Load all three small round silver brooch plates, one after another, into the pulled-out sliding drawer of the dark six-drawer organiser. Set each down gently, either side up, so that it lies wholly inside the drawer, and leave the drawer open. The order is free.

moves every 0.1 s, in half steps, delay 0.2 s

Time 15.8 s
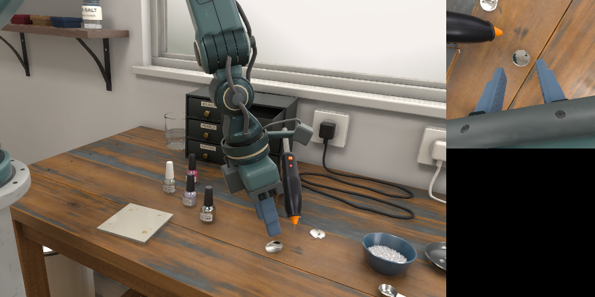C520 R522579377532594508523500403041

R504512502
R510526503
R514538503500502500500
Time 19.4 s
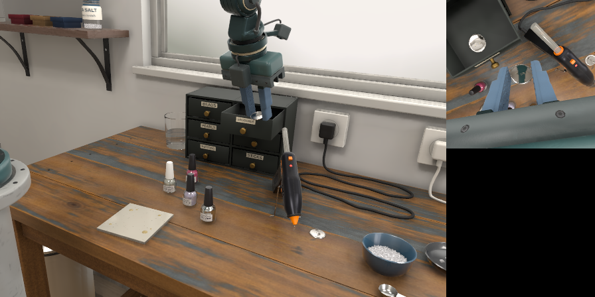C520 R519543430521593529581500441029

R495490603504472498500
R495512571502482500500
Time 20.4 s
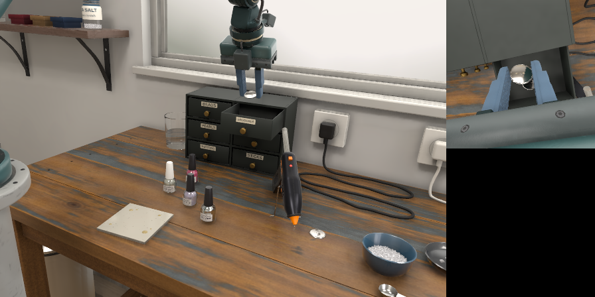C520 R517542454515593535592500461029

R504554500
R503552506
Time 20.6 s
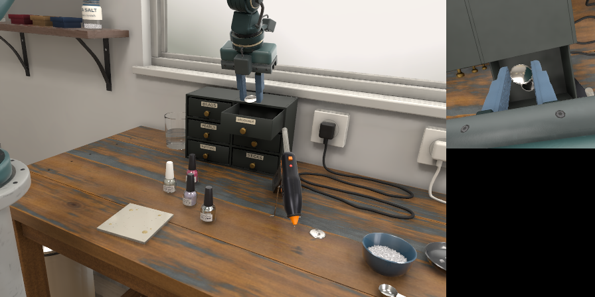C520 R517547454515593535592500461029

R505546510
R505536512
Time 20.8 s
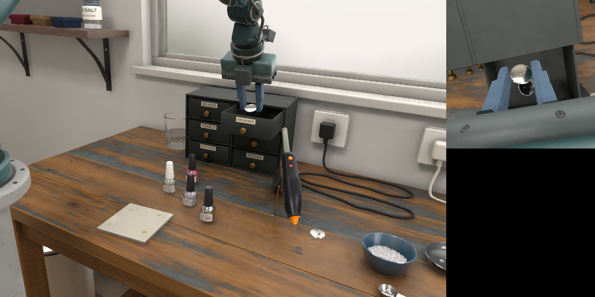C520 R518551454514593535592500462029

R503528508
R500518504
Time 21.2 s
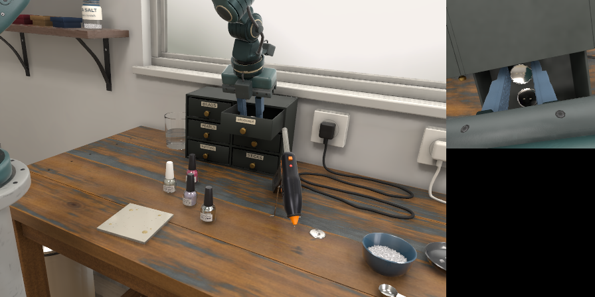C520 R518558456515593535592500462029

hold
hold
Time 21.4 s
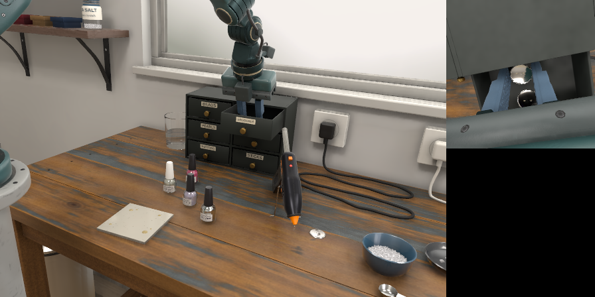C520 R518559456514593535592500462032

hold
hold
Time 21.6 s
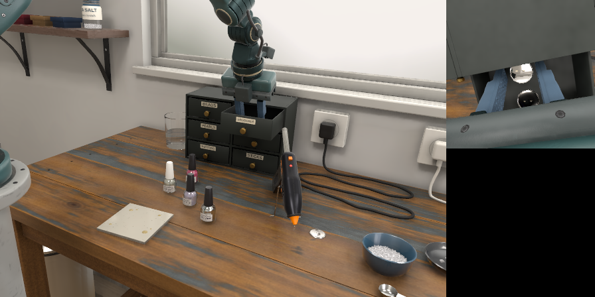C520 R518559456515593535592500462039

hold
hold
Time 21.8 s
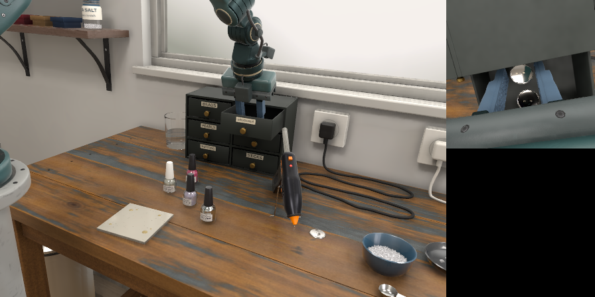C520 R518559456515593535592500462036

hold
R500486496
R497466492
R499434486
R501414476500500500495
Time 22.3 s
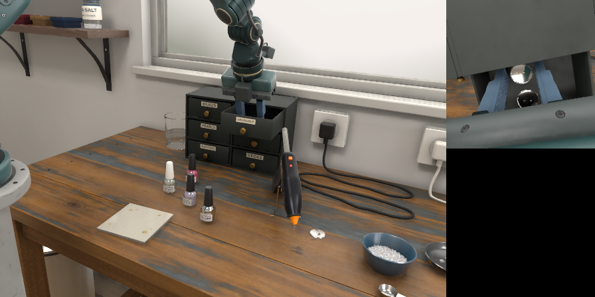C520 R518557455515593535592500462036

R514424446
R529454414
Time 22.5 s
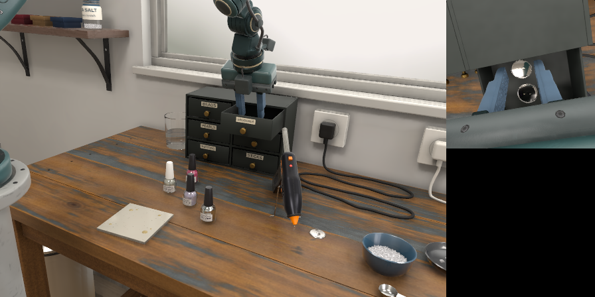C520 R518550454515593535592500462036

R539490393500506500500
R542512387498510498500
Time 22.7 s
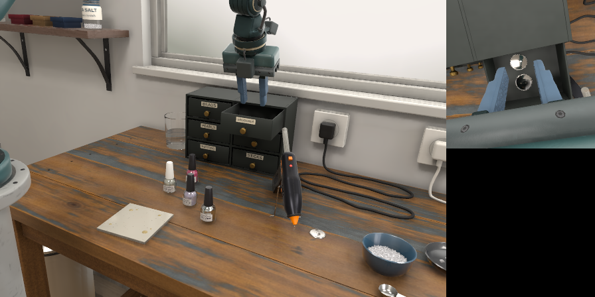C520 R520543448515593535592500462036

R542526387498506496500
R543532389496498496500
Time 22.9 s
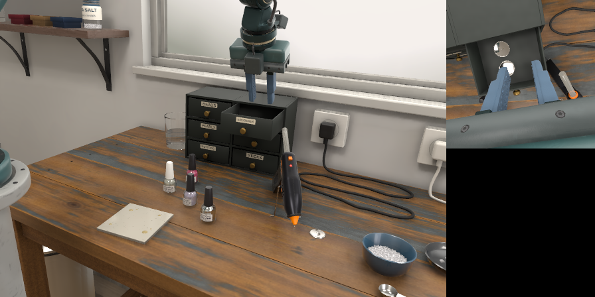C520 R524543437515593535592500460031

R543538393496490496500
R541544395496482496500
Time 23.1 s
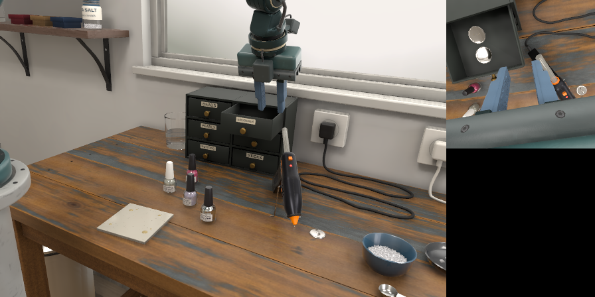C520 R527544429517593534591498458031

R541548395496478498500
R541552397494476501500
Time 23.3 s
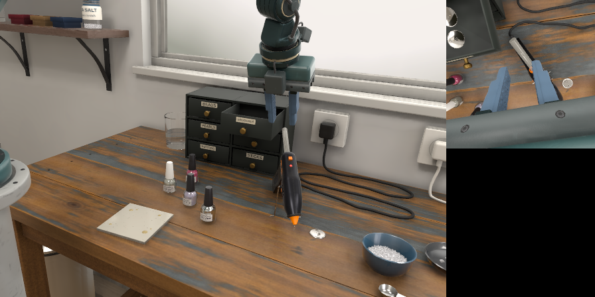C520 R533549416517593533593496462031

R540556403494474505500
R538562407497472506500
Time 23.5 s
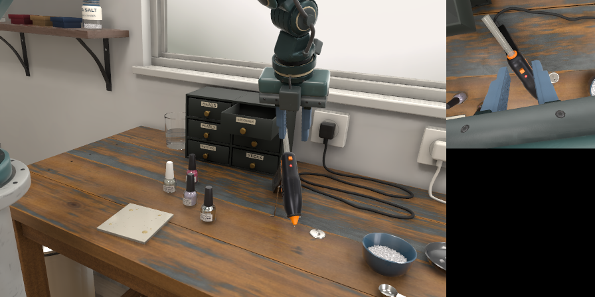C520 R537554405515593533595496470031

R536570422499472506500
R530574439498476504500
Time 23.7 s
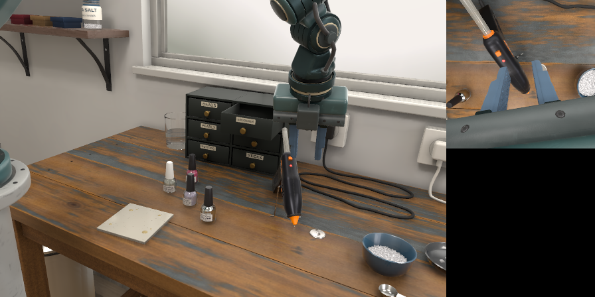C520 R540558398511594532597496477031

R519564466498484502500
R511546487
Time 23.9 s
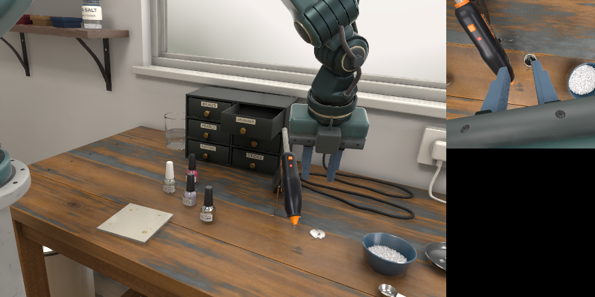C520 R543565390506594533599499486031

R504524502500498500500
hold
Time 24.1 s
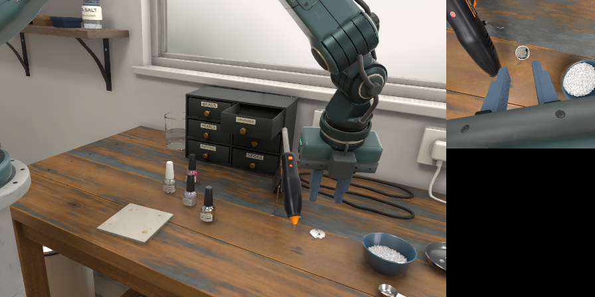C520 R546573385503594533600500493031

hold
hold
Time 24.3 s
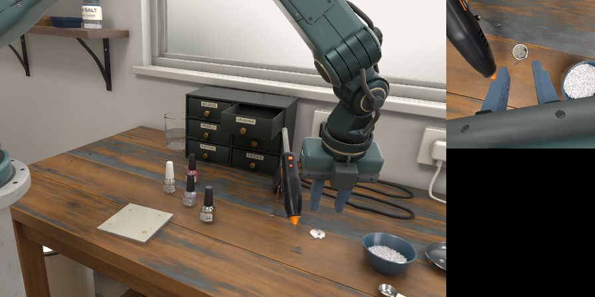C520 R546575385502594533600500494031

R501516506500502500487
R499534512
R500550518
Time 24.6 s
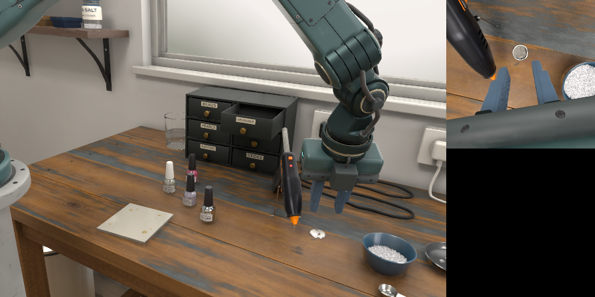C520 R546575386503594533600500493031

R500554520
R502552518
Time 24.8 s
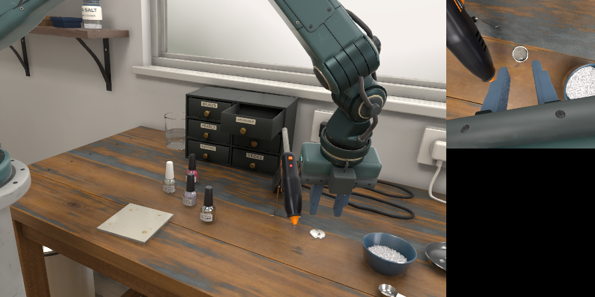C520 R546578386503594533600500493031

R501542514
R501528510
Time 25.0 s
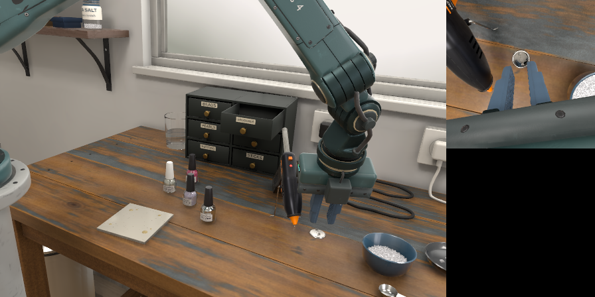C520 R546584389502594533600500493018

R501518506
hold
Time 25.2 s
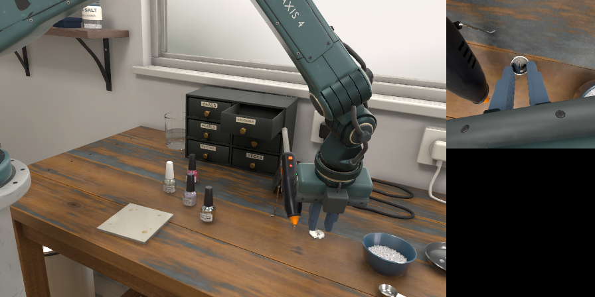C520 R546588390503594533600500493018

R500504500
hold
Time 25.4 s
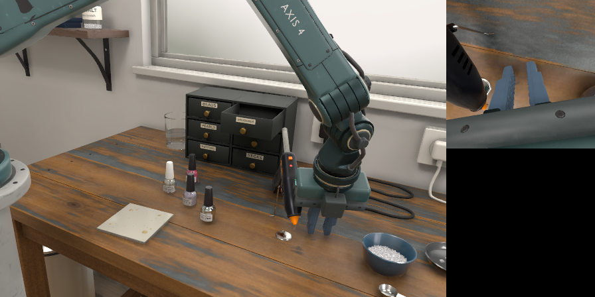C520 R546590391503594533600500493018

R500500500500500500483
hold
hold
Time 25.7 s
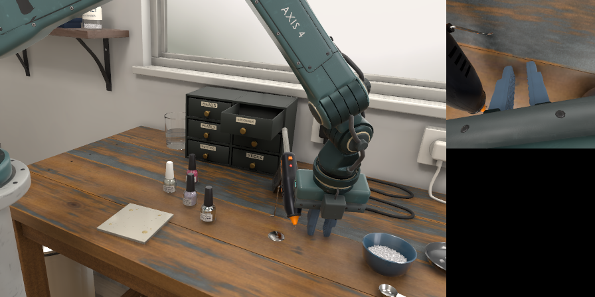C520 R546590391503594533600500493018

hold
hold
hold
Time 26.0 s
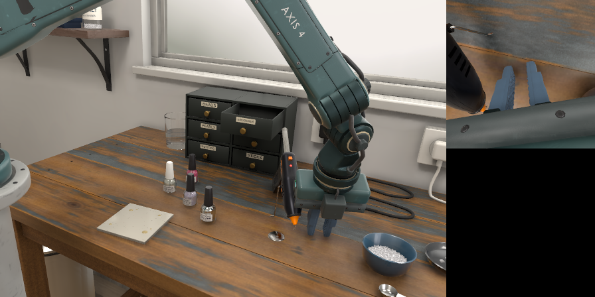C520 R546590391503594533600500493004

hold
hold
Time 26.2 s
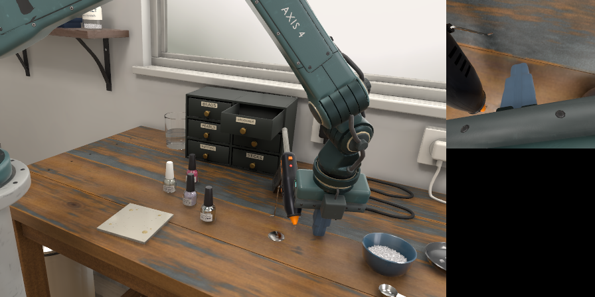C520 R546590391503594533600500493000

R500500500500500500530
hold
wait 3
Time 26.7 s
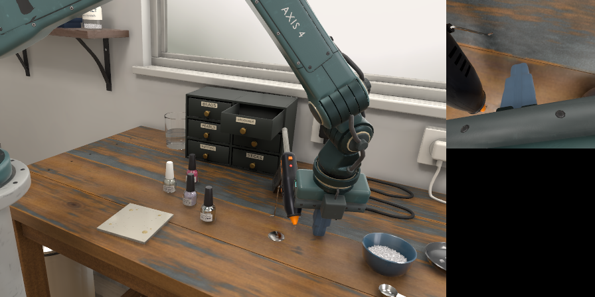C520 R546590391503594533600500493000

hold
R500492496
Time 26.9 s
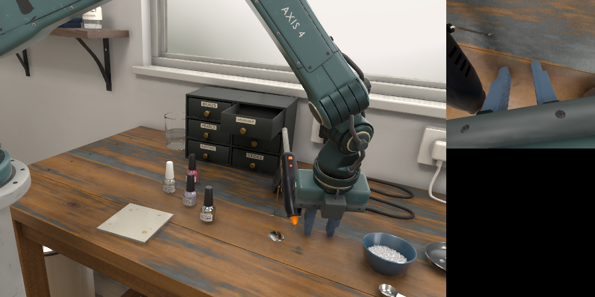C520 R546590391503594533600500493031

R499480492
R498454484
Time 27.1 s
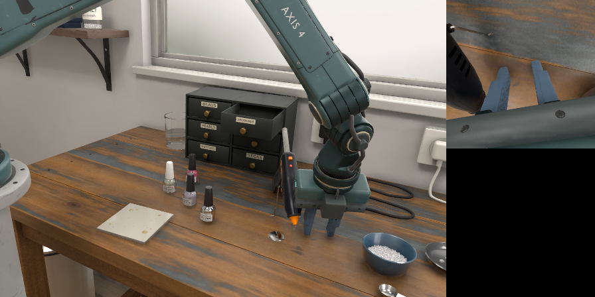C520 R546590391503594533600500493031

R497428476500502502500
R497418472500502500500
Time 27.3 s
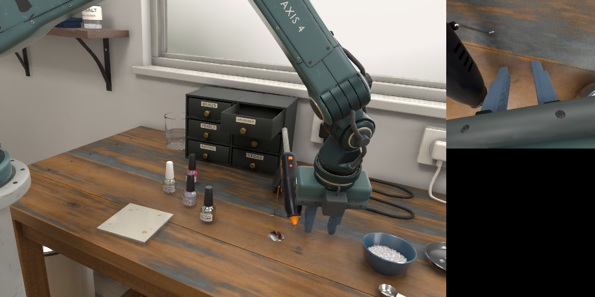C520 R546587390503594533600500493031

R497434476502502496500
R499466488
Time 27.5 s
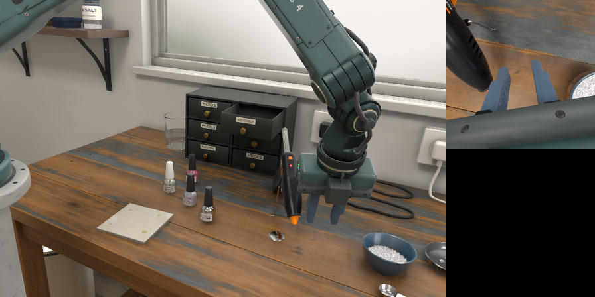C520 R546577386503594533600500492031

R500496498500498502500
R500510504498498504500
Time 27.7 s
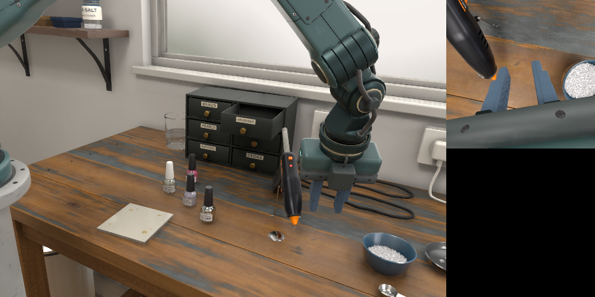C520 R546574385504594533600498491031

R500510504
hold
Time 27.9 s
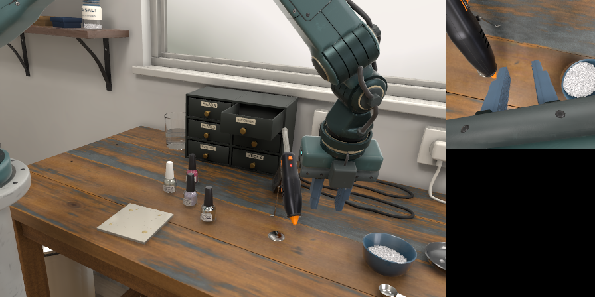C520 R546574385503594533600500492031

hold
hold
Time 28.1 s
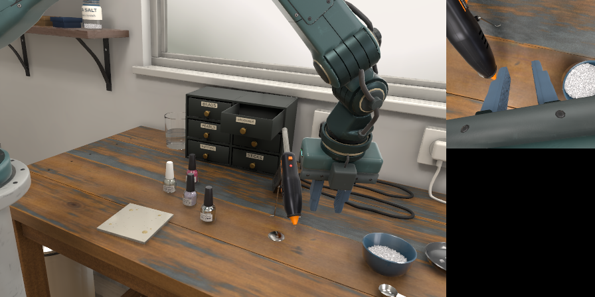C520 R546574385503594533600500492031

R492490501498504500500
R486482501498510500500
R480474502498522498500
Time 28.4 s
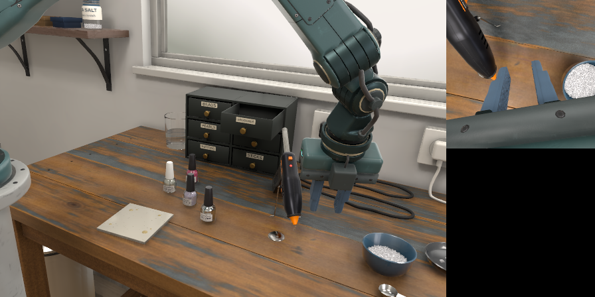C520 R546574385503595532600500491031

R478474500498532498500
R476472501498538498500
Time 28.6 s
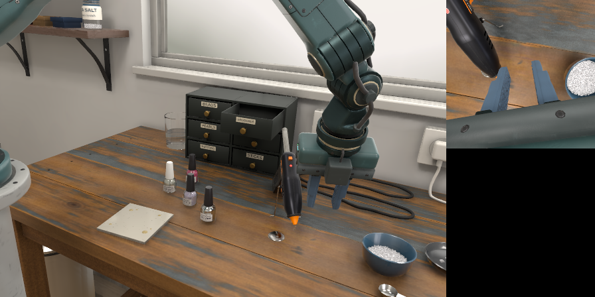C520 R544572386504595532599500488031

R478476502498540496500
R476478503498540496500
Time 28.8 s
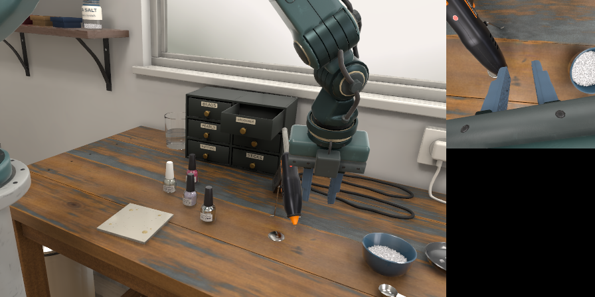C520 R541569386510595530596499473031

R474478503498540496500
R472478501500542498500
